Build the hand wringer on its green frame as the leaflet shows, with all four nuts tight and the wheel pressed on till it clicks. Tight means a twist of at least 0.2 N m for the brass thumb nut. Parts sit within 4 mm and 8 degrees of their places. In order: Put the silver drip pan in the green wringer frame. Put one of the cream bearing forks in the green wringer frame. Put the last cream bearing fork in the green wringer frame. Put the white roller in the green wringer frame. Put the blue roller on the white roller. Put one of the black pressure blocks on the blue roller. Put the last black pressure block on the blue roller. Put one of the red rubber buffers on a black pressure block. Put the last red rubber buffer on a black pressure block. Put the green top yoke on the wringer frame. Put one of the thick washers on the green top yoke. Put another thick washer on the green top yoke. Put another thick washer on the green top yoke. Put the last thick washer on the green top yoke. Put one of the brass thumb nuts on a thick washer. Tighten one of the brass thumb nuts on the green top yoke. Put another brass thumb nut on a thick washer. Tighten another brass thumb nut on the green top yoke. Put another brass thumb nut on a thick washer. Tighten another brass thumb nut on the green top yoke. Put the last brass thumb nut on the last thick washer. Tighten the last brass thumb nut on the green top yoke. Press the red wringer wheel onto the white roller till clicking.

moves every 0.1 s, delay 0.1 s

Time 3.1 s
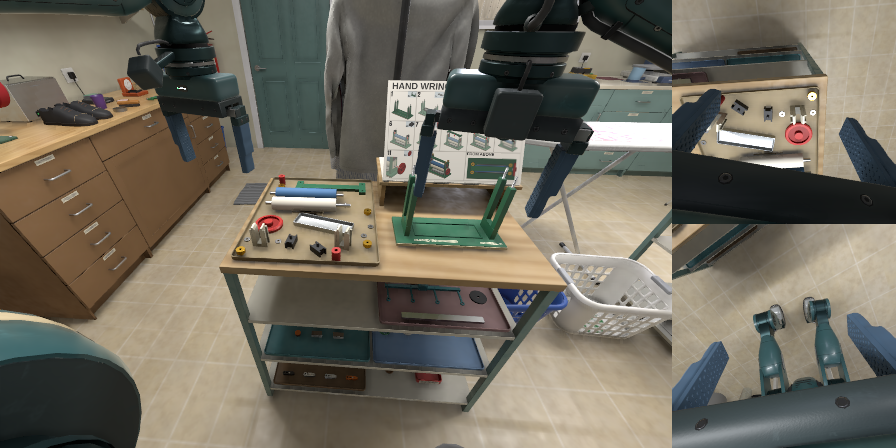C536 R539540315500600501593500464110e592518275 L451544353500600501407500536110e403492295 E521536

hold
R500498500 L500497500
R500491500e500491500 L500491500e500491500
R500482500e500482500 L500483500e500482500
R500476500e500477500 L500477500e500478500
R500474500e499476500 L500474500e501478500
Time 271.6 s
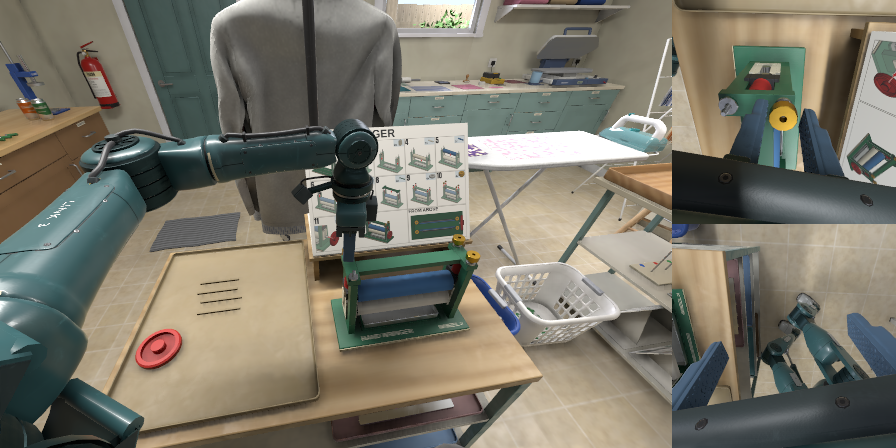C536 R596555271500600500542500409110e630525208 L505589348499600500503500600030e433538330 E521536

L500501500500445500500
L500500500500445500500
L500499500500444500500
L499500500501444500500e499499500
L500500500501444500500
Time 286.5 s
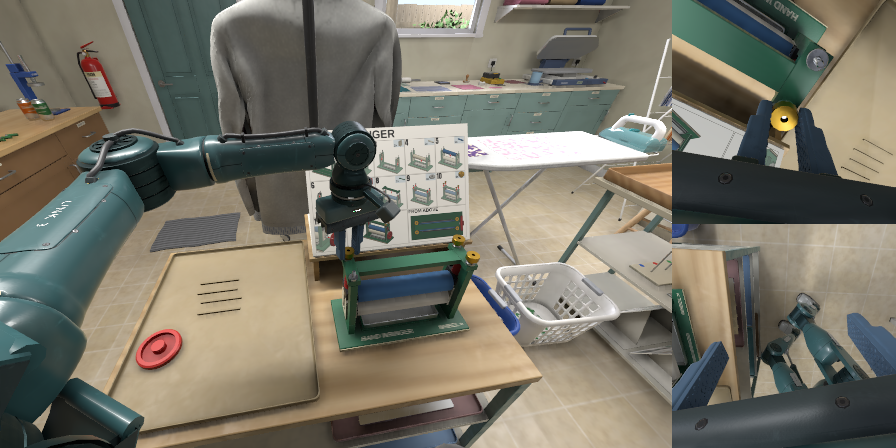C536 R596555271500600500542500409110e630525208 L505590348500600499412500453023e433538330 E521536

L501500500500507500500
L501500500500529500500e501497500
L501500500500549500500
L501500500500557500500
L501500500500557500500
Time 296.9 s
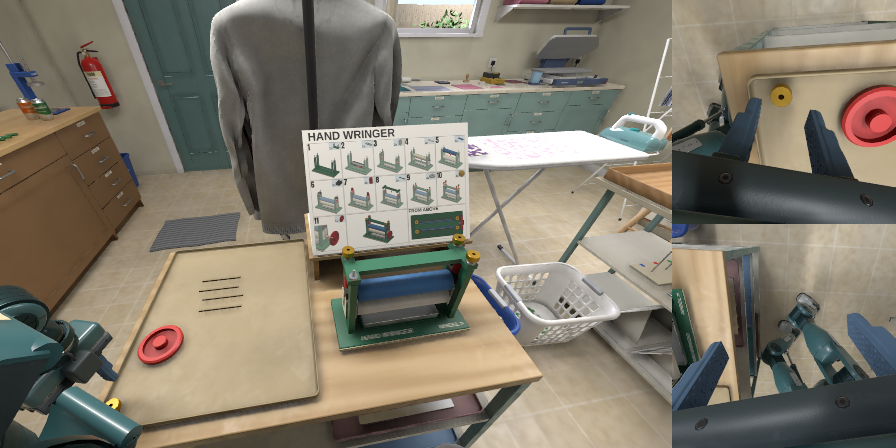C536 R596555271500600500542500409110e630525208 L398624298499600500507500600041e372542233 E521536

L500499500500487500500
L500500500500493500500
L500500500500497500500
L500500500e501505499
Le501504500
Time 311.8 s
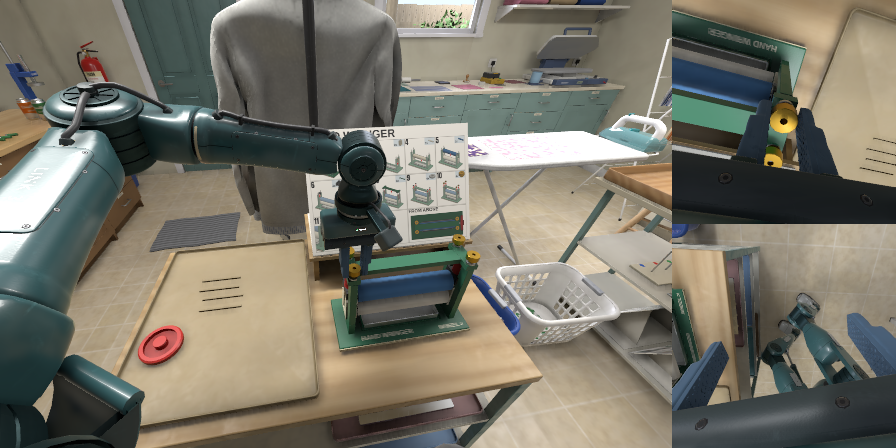C536 R596555271500600500542500409110e630525208 L508589335501600499400501490024e433523328 E521536

L500500501500556500500e500505501
L500500501500556500500
L500500501500556500500e501504501
L500500501499557499500
L500500501499557500500e501504501
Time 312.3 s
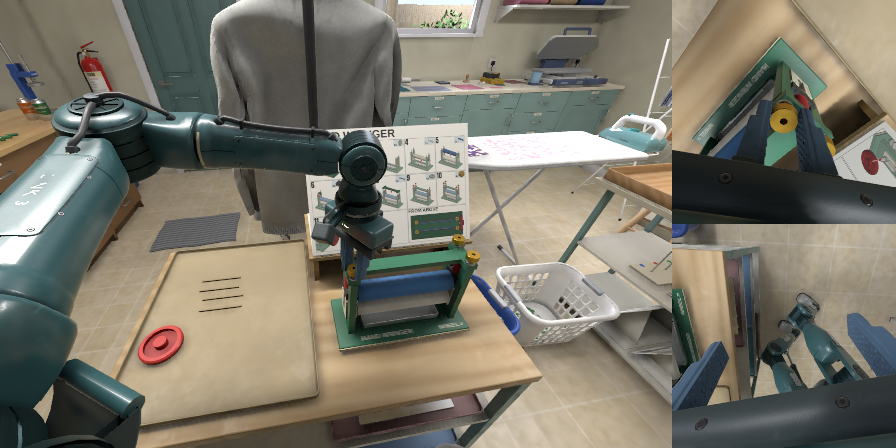C536 R596555271500600500542500409110e630525208 L507589335500600499435500576024e433526328 E521536

L500500501500556500500
L500500501500556499500e500502500
L501500501500556499500
L501500501500556500500
L501500501500556500500e502504501
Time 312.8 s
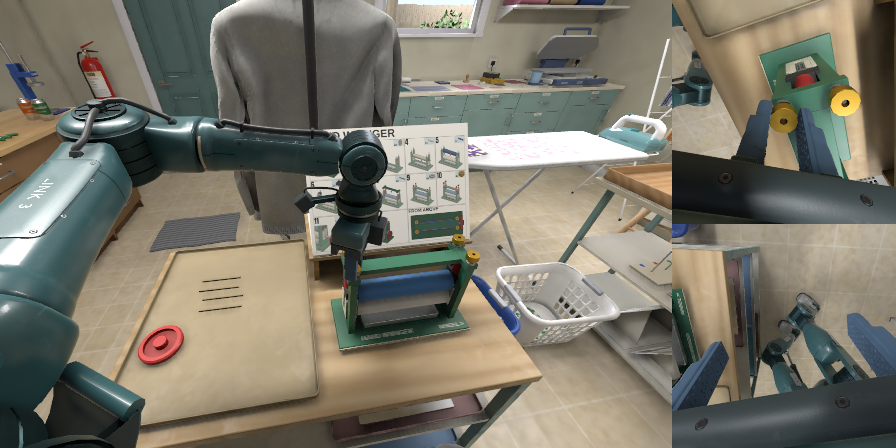C536 R596555271500600500542500409110e630525208 L507589335499600500545501589024e433528329 E521536

L501500501500556500500
L501500501500557500500e500501500
L501500501500557500500
L501500501500556500500
L501500501499556500500e499501500
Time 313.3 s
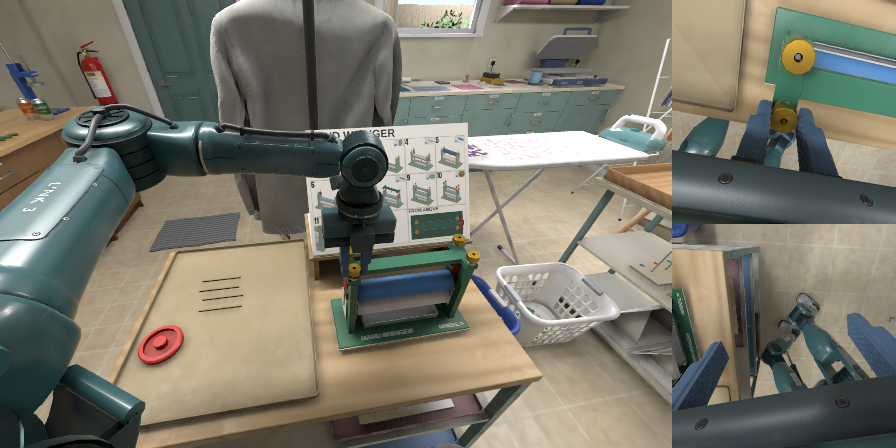C536 R596555271500600500542500409110e630525208 L508589335499600501599501514024e433530329 E521536

L501500501500556500500
L501500500500556500500
L500500499500556500500
L500500500500548500500e499501500
L500500500500526500500
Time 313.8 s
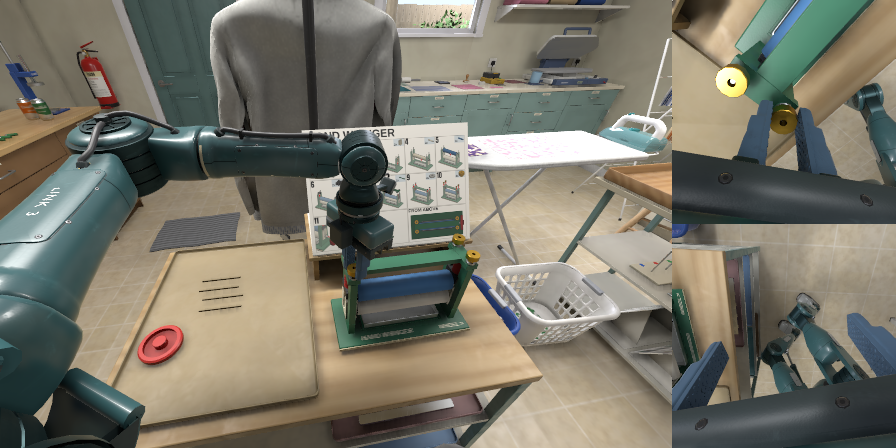C536 R596555271500600500542500409110e630525208 L508589335500600501552501415022e433532329 E521536

hold
hold
L499500500500500500500
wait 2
L499500500500500500515
L499500500500500500508
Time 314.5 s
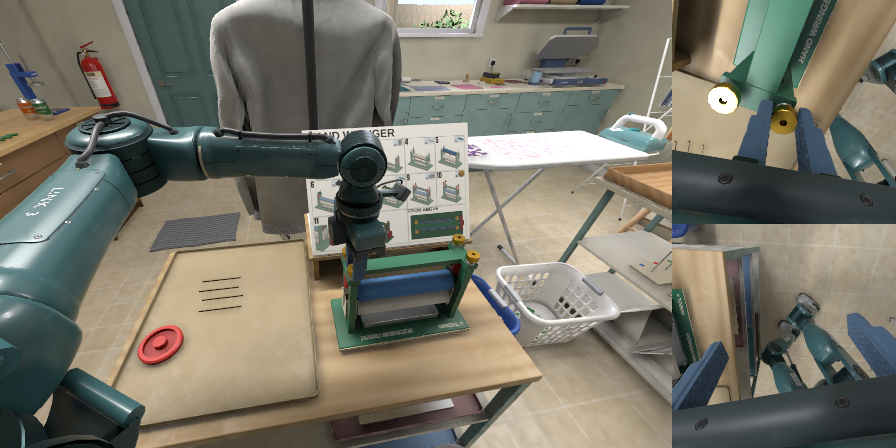C536 R596555271500600500542500409110e630525208 L508589335501600501531501405022e433532329 E521536

hold
L500500500
L501500500500494500500
L500500500500474500500
L500500500500455500500
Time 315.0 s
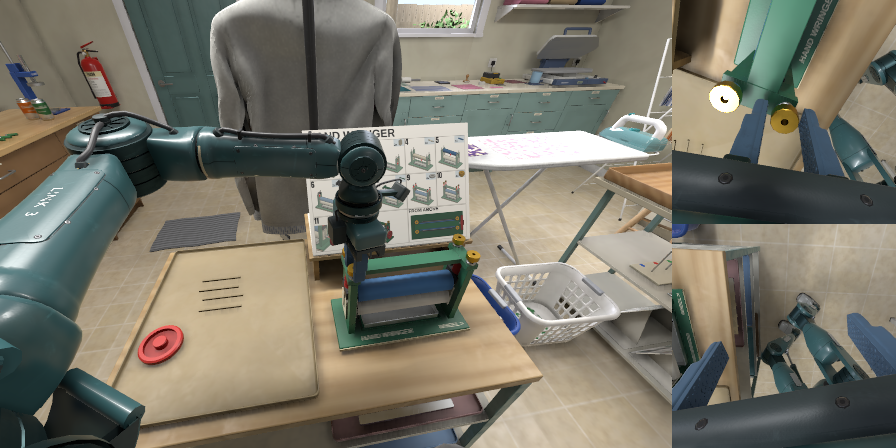C536 R596555271500600500542500409110e630525208 L508589335501600501535501406030e433532329 E521536

L500500500500446500500e501497500
L500500500500444500500
L499500500500444500500e502496500
L499500500500444500500
L500500501500444500500e500494499
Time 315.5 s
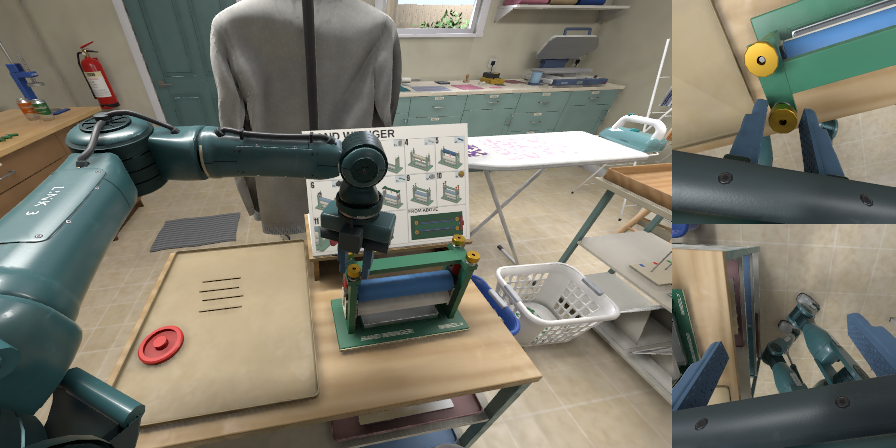C536 R596556271500600500542500409110e630525208 L508590335500600501597501475030e433531329 E521536

L500500500500444500500
L500499500500444501500
L499499500500444501500
L499500500501445500500e499494499
L500501499501445500500
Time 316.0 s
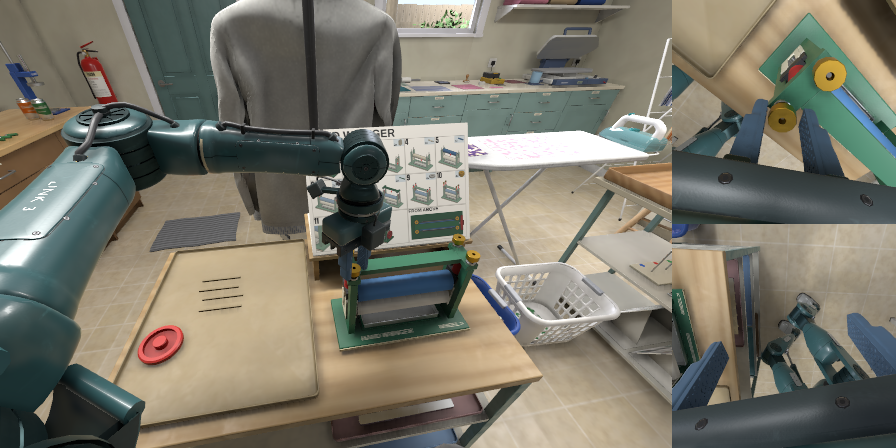C536 R596555271500600500542500409110e630525208 L508589336499600500569501572030e434529329 E521536

L500500499500444500500
L500500500500444500500
L500500500500444500500e499495499
L500500500500444500500
L500500499500444500500
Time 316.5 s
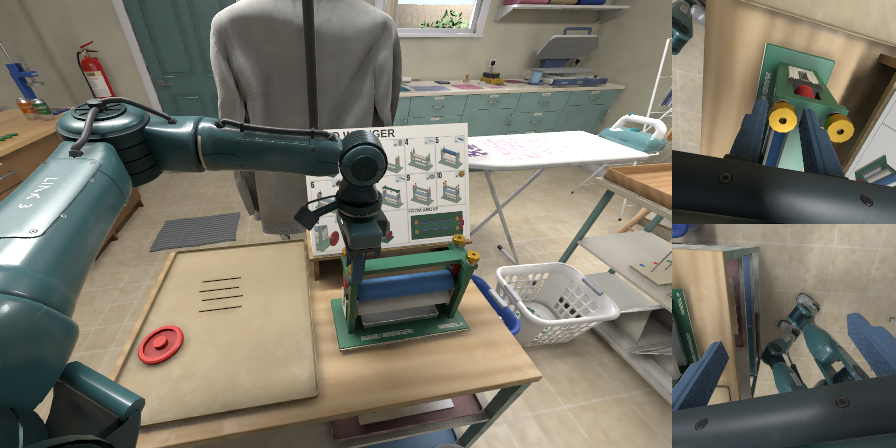C536 R596555271500600500542500409110e630525208 L507590335499600499481501598030e433527328 E521536

L500500500500444500500e500495499
L500500500500444500500
L501500500500445500500
L500500499500445500500e502494499
L500500500501444500500
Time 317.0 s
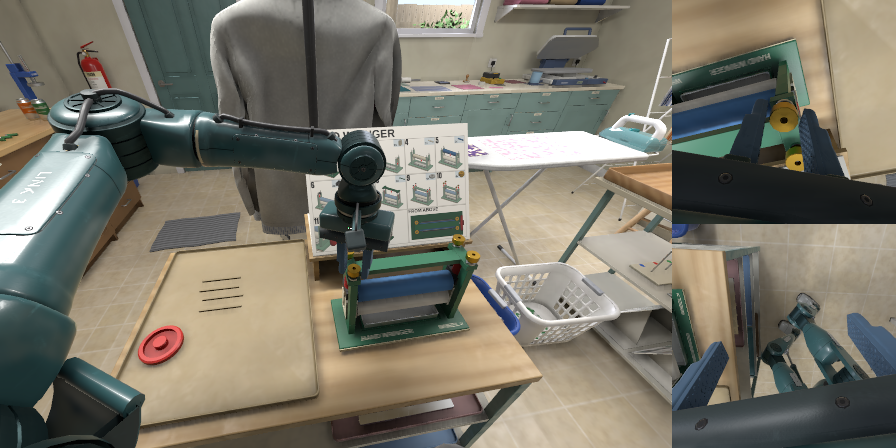C536 R596555271500600500542500409110e630525208 L508590335501600499402501522030e433525328 E521536

L501500500501444500500
L501500500500444500500e501492498
L500500500500444500500
L500500500500450500470
L500500500500470500500
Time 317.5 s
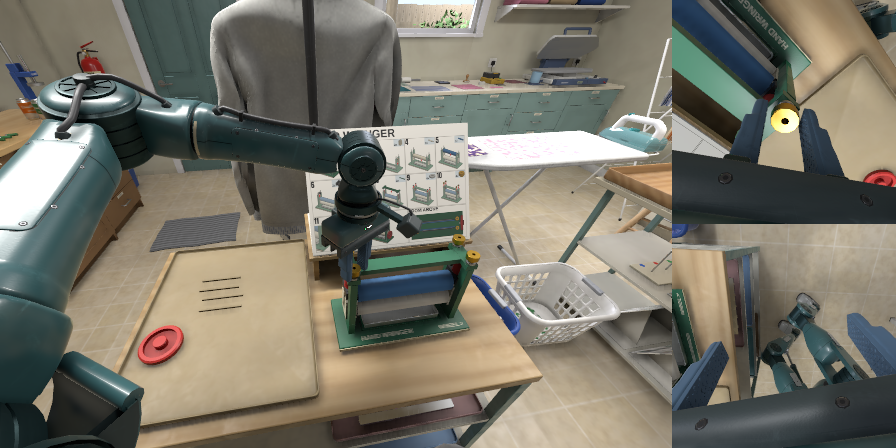C536 R596555271500600500542500409110e630525208 L508590335501600500426501433030e434521327 E521536

hold
hold
L501500500500506500500
L500500500500526500500
L500500500500546500500e499504501
